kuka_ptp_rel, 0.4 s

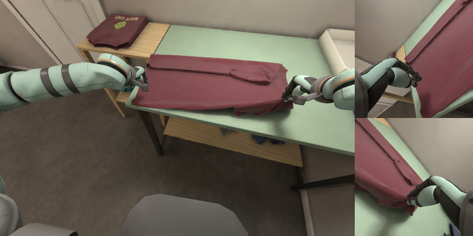R joints 59 84 -48 124 70 -75 86, 533 -282 107, 12 0 -99, 99 0 12, 0, tips 12 33 106, 19 42 105, 3 43 105. L joints 69 71 -61 119 64 -81 96, 558 219 74, 12 0 -99, -99 0 -12, 0, tips 12 -45 101, 21 -41 105, 4 -35 101. Torso joints 176. Base. Camera 180 12 478, 52 11 -85, 15 -99 -3

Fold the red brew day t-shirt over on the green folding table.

L: PTP_REL {A1 -0.29, A2 1.22, A3 0.13, A4 0.99, A5 1.34, A6 0.14, A7 -0.21}
L: GRIP(11.7)
L: SET_thumb({thumb_x -1.4, thumb_y 15.0, thumb_z 0.9})
L: SET_index({index_x 2.7, index_y -11.7, index_z 2.6})
L: SET_middle({middle_x -0.4, middle_y -13.4, middle_z 1.6})
